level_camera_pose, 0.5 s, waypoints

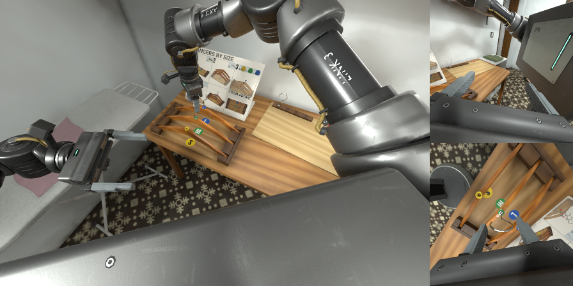R -91 434 475, 0 100 0, -45 0 89, 62. L -183 298 144, 99 12 2, 1 6 -100, 110. Base. Camera 645, 0 84 54, 100 0 0
R477608369500600500455500589062 L454574286599512502501506400110 B500500500

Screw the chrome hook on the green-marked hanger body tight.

R477608369500600500407500538006
